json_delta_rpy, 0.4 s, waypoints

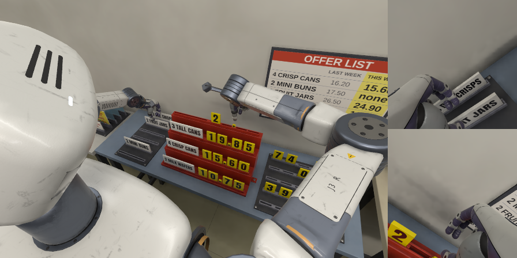R 650 -49 1061, 7 3 -100, 100 0 7, 26, tips 15 27 124, 23 67 126, 7 67 125, -10 42 63, -22 40 58. L 691 413 887, 4 0 -100, -100 1 -4, 26, tips 15 -26 124, 23 -67 126, 7 -67 125, -10 -40 66, -21 -39 59. Base. Camera 25 -206 1571, 64 37 -67, 44 -90 -8

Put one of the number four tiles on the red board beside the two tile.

{"right": {"position": {"x": 41.9, "y": -128.6, "z": -56.5}, "rotation": {"roll": -0.8, "pitch": 1.0, "yaw": 0.1}, "thumb": {"thumb_x": 0.0, "thumb_y": 0.1, "thumb_z": 0.0}, "index": {"index_x": 0.0, "index_y": 0.1, "index_z": 0.0}, "middle": {"middle_x": 0.0, "middle_y": 0.1, "middle_z": 0.0}, "ring": {"ring_x": 0.0, "ring_y": -1.0, "ring_z": 2.3}, "little": {"little_x": 0.6, "little_y": -1.1, "little_z": 1.6}}, "left": {"position": {"x": -0.4, "y": 0.3, "z": 0.0}, "thumb": {"thumb_x": -0.1, "thumb_y": 0.5, "thumb_z": 0.0}, "index": {"index_x": 0.2, "index_y": -0.2, "index_z": 0.0}, "middle": {"middle_x": 0.0, "middle_y": -0.9, "middle_z": 0.1}, "ring": {"ring_x": -0.1, "ring_y": 0.0, "ring_z": -0.2}, "little": {"little_x": 0.3, "little_y": 0.0, "little_z": 0.1}}}
